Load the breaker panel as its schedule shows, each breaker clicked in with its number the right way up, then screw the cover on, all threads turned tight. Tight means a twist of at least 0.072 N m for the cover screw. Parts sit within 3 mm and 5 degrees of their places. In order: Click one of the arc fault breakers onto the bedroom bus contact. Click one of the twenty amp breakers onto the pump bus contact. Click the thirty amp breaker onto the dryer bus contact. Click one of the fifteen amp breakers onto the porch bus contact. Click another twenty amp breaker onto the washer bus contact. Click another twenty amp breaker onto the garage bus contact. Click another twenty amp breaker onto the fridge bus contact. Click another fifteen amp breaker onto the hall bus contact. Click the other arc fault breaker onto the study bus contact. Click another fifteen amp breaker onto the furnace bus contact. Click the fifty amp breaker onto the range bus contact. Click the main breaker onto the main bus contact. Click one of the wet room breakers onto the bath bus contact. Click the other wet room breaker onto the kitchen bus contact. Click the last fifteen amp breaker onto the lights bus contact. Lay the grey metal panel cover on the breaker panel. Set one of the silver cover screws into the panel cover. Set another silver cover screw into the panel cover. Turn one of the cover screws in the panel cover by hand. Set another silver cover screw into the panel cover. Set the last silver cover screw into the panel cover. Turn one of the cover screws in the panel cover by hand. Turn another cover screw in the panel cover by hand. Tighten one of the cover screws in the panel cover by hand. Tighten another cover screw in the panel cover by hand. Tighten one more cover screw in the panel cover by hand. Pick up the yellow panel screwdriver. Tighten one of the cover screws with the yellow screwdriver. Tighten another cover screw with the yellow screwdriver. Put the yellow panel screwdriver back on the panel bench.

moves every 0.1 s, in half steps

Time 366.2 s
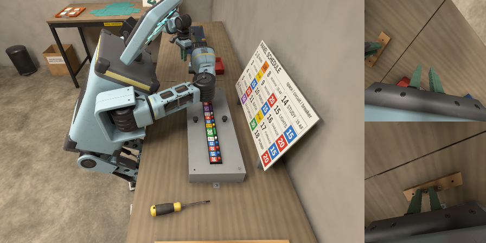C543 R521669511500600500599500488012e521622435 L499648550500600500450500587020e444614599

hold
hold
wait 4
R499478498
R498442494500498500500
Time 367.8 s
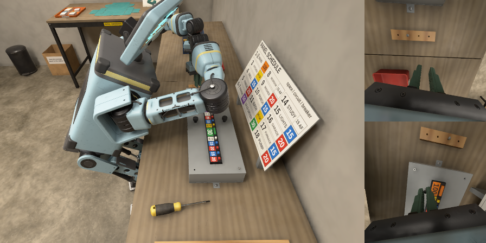C543 R518646474501600501591499541007e527608395 L514647531500600500401500517020e465606585

R489502360498442501500e486518369 L555518430501398497500
R487504361498442501500 L552530433502398499500
R487500361500442500500 L546540442502400499500
R489502360498442501500 L533558458499404498500e536510463
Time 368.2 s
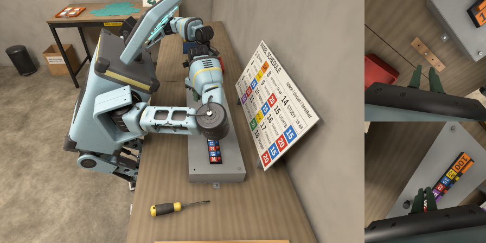C543 R515646441501600501563499578007e522613367 L527653515499600501422500438020e478604573

R490502362497444499500 L520550475499428498500e519508481
R487502361497444499500 L508524490499464498500
R489500360499442498500
R489502360498442501500
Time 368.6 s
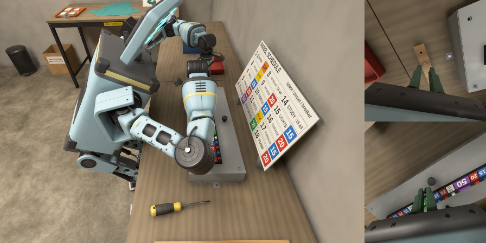C543 R513646411501600501525499597007e506620340 L529660512500600500447500415020e480605571

R488502363498444501500
R490500364497444499500
R491500366497444499500
R490500369497446499500
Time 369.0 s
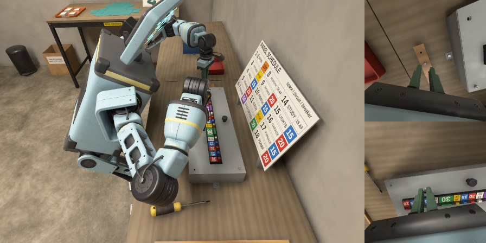C543 R510646382500600500484500599007e478624321 L529660512500600500446500416020e480605571

R490502376499448498500
R491506389499454498500e393506478
R494510416497464499500
R499514458497480499500
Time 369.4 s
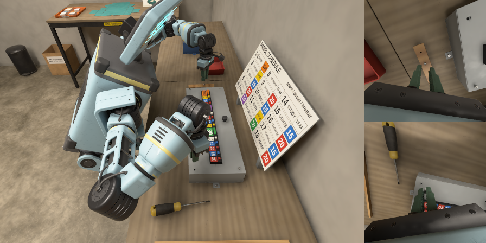C543 R508647361500600501456500590007e454625315 L529659512500600500446500416020e480605571

R500516488 L501502502
R501514502500498500500
R501510502
hold
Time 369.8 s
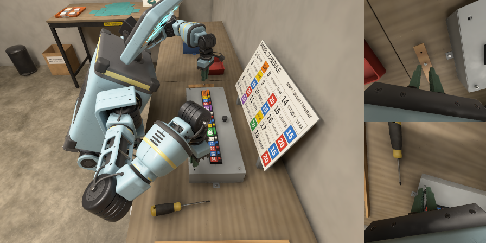C543 R508650358500600500451500587007e452625315 L529660512500600500446500416020e480605571

hold
hold
R503502501 L500520500
R504506500 L502538499501500502500
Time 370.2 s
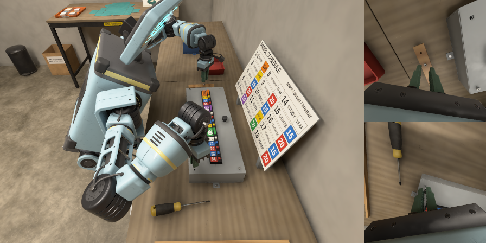C543 R508651358500600500451500587007e452625315 L529662512500600500446500416020e480606571

R503514501 L502540499
R500520500 L500528500
R499520498 L497520499
R500516500 L500512500
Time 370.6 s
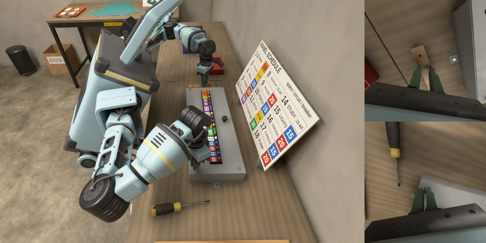C543 R509655358500600500451500587007e450625315 L529668511499600500446500416020e481610571

R500514500
R500516500 L500502500
hold
L500500500
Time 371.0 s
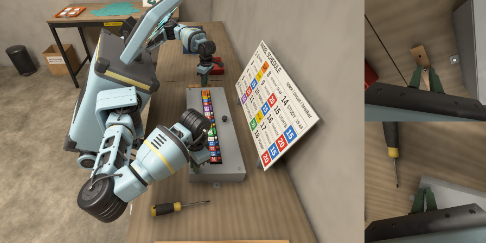C543 R509657358500600500451500587007e449625315 L529669512499600500446500416020e481610571

R500500500
hold
L500500500500500500480
hold
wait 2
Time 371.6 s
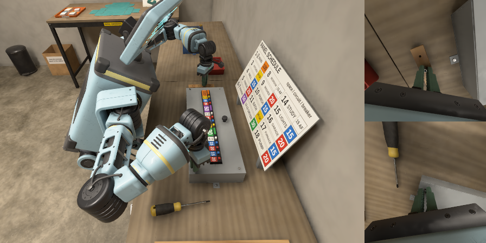C543 R509657358500600500451500587007e449625315 L530669512499600500446500416008e481610571

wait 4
L500494500
R500506500 L501466497500494500500
R500510500500508500500 L506436494502484499500
R500508500501546502500 L512430485502452499500e502456477
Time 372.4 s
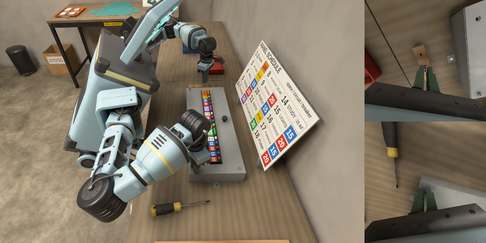C543 R509658358500600500451500587007e449625315 L530664511499600500449500414008e481607570

R500504500501588502500 L515440476502418499500e506454468
R500500500500610500500 L519456471502402499500e510460463
R500500500500614500500 L523470469499400498500e511468462
R500500500500614500500 L525480468499400498500e513474461
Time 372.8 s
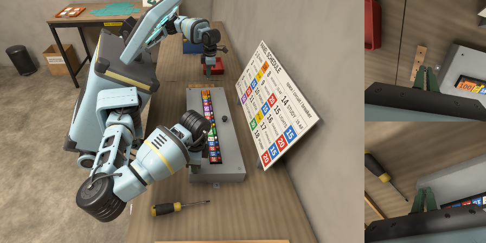C543 R509658358500600500523500597007e449624315 L534652505500600500515500401008e483598562

R500500500500614500500 L523484466501398497500e514478458
R500500500500614500500 L524488463501398497500e514478455
R500500500502614499500 L526490462501400497500e513480454
R500500500502614499500 L527492464501400497500e514482451
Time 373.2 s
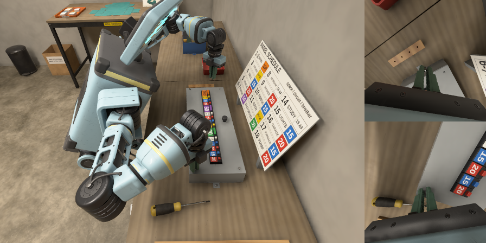C543 R509658358500600500588500548007e448623315 L539649498500600500578500437008e486594553

R500500500501614502500 L525492465500398500500e510484453
R500502500501614502500 L527492464499398498500e511484450
R500502500501614502500 L526490462501400497500e510486449
R500502500501614502500 L524492463501400497500e511488446
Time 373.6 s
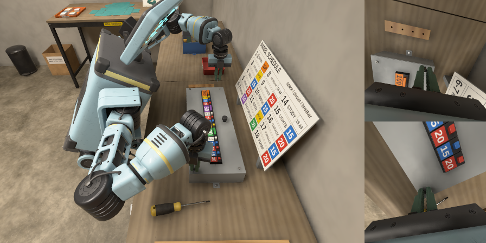C543 R509658358500600500594500466007e448622315 L545647490500600500600500507008e488590542

R499502498500614500500 L523496466499406498500e508490450
R499502498500614500500 L515502479499440498500
R499502498501614502500 L505510492
R500502500501614502500e497494499 L500514500
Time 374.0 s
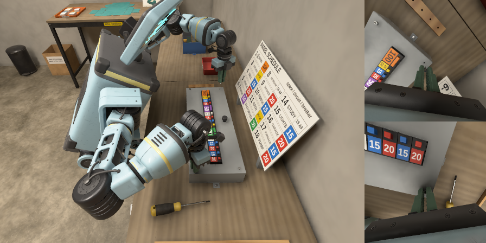C543 R509659358500600500547500412008e447620315 L548647485500600500587500550008e490589535

R500502500501614502500 L501512502500500500500
R500502500501612502500e496500498 L500506500
R499502498500612500500 L500502500
R499502498500614500500
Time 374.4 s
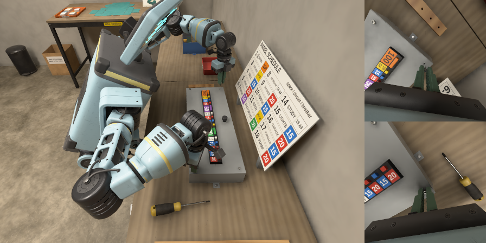C543 R509659358500600500457500410008e447619315 L548649485500600500587500550008e490590536

R500502500503616501500
R500502500503614501500e496496500
R500502500500614500500
R500502500500614500500
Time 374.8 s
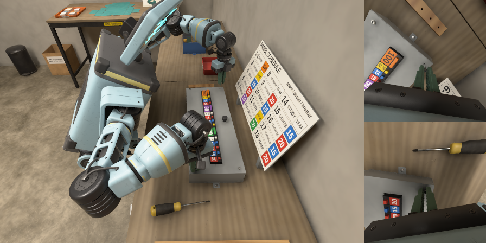C543 R509659358500600500404500473008e446618315 L548649485500600500587500550008e490590536

R500502500500614500500e496492500
R500502500501612502500
R500502500501606502500
R500502500500568500500e497498499
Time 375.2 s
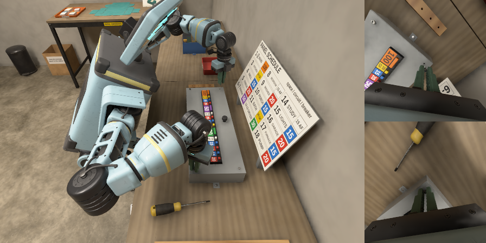C543 R509659358499600500414500552007e446615316 L548649485500600500587500550008e490590536

hold
R500502500500504500500
hold
hold
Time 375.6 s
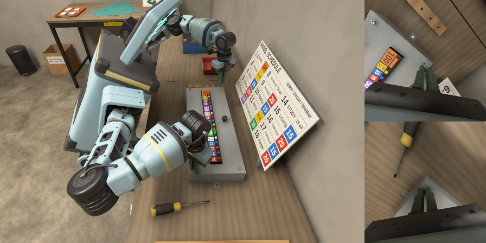C543 R509659358500600500421500561007e446616316 L548649485500600500587500550008e490590536

R500502500500498500510
hold
hold
hold
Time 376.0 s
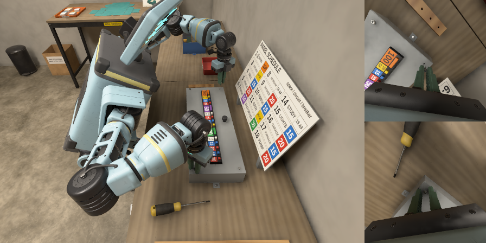C543 R509659358500600500421500561017e446616316 L548649485500600500587500550008e490590536

R500500500500492500500
R500500500500454500500 L497504499
R500500500500412500500 L496508498501500502500
R500500500500390500500e501510497 L496516498
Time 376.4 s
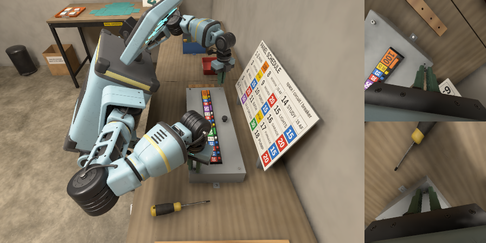C543 R509659358499600500405500532017e446616316 L547650485500600500587500550008e490590536

R502500499499388498500 L499524498
R502500499499388498500 L500522500
R500500500500386500500e504510500 L500518500
R498500501500386500500 L500516500
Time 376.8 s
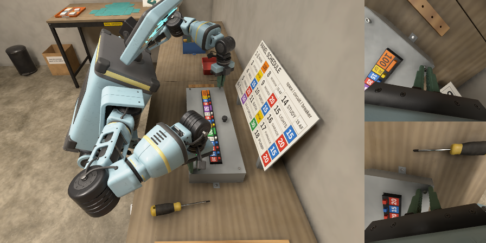C543 R509659358500600500413500451017e446618315 L547654485499600500587500550008e491592536

R500500500500386500500 L500516500
R500500500500386500500e507510500
R500500500500388500500
R503500501499388498500 L500510500
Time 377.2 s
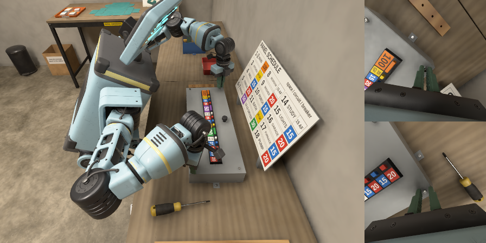C543 R509659358500600500468500405017e447620315 L547655484500600500587500550008e491592536

R500502500497388499500
R500500500498386501500e506512498
R502500499500386500500
R503500501500386500500
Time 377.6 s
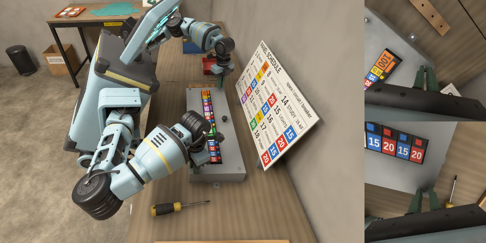C543 R509659358500600500557500418017e447621315 L547655484500600500587500550008e491593536

R501500502499388498500
R501500502499388498500e502510499
R502500499499386498500
R502500499498386501500
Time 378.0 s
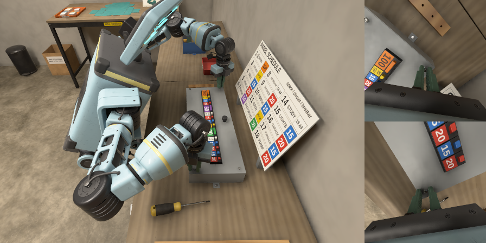C543 R509659358500600500599500487017e448622315 L547655484500600500587500550008e491593536

R500500500498386501500
R501502502500388500500e502508499
R500502500500388500500
R502500499499386498500
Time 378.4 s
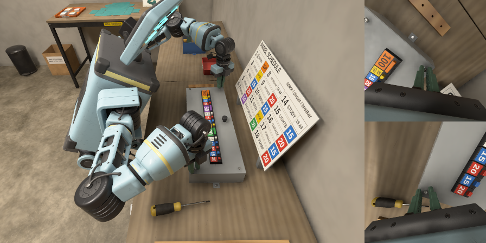C543 R508659358500600500582500557018e448623315 L547655484500600500587500550008e491593536

R502500499499386498500e500504500
R501500502500386500500
R501500502500394500500
R502500499500434500500
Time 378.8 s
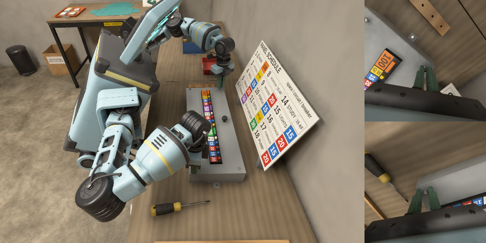C543 R509659358500600500513500599017e448624315 L547655484500600500587500550008e491593536

R502500499500476500500e502508499
R500500500
L500500500
R498500501500500500482 L500502500
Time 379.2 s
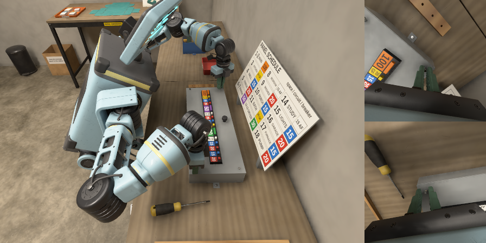C543 R509659358500600500494500600017e449625315 L547656485500600500587500550008e491593536

R498500501 L500506500
R498500501499508498500 L500510500500508500500
R498500501500548500500 L500508500500546500500
R498500501500588500500 L500504500500588500500e504514507
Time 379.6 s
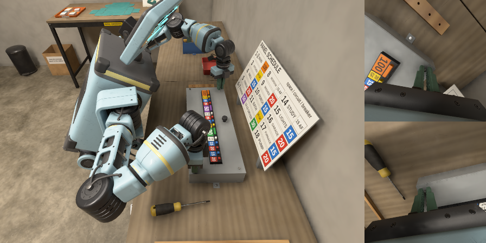C543 R509659358500600500508500600007e448624315 L547658485500600500593500538008e492594537

R498500501500608500500 L499502498499610503500
R497500499501612502500 L499502498499616503500
R497500499501614502500 L499502498499616503500e505520508
R497500499501614502500 L499502498498614501500
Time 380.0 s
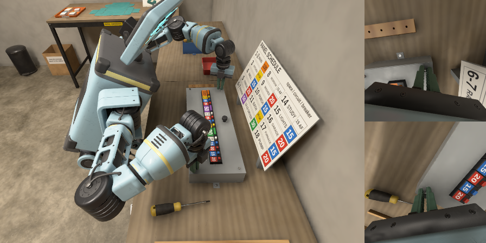C543 R509659358500600500578500563007e448623315 L548658485500600501590500457008e493598538

R497500499503612501500e500498500 L499502498499614503500e503516505
R497500499501612502500 L497502499499616503500
R497500499501614502500 L496502498499616503500
R497500499501614502500e498496501 L496502498499616503500e505516504
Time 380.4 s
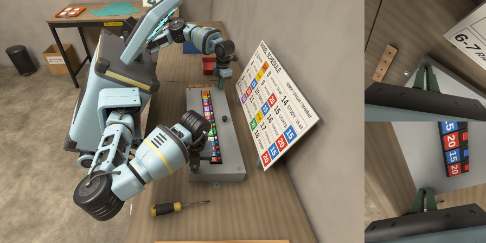C543 R509659358500600500599500485007e447622315 L548658485500600500528500404008e494602540

R497500499501612502500 L496502498499614503500
R497500499501612502500 L496502498499614503500
R497500499501614502500e498496501 L496504498499616503500e504514502
R496500500501614502500 L496504498499616503500
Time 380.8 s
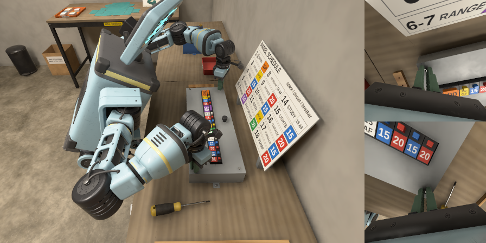C543 R509659358501600500555500416007e447621315 L548658485500600500446500416008e495605541

R496500500501612502500 L496504498499616503500
R496500500501612502500e497494499 L496504498499614503500e503512501
R496500500501614502500 L496504498499614503500
R496500500503614501500 L496504498499616503500
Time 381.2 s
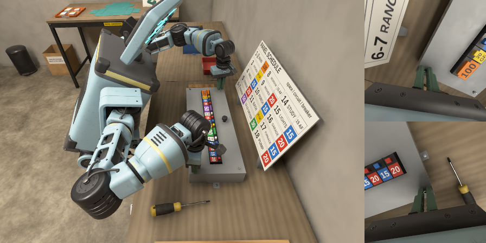C543 R509659358501600499475499403007e447619315 L548658485500600500401500484008e495608541

R496500500503612501500e496494500 L496504498499616503500e502512499
R496500500503612501500 L496504498499616503500
R496500500503612501500 L496504498499614503500
R497500502501614502500e498494501 L496504498499614503500e506510501
